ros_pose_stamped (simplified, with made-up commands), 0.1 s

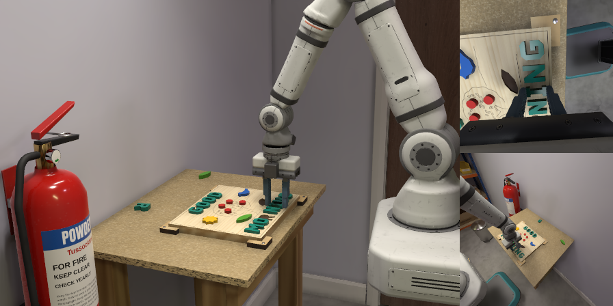R 418 -60 35, 0 0 -100, -99 10 0, 35. Base. Camera 92 1282 579, 30 -91 -29, -95 -31 -3
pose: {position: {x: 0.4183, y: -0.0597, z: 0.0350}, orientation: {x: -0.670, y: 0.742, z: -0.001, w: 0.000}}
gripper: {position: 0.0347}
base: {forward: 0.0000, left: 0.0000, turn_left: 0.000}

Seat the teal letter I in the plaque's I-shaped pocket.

pose: {position: {x: 0.4184, y: -0.0596, z: 0.0347}, orientation: {x: -0.670, y: 0.742, z: -0.001, w: 0.000}}
gripper: {position: 0.0497}
base: {forward: 0.0001, left: 0.0000, turn_left: 0.000}
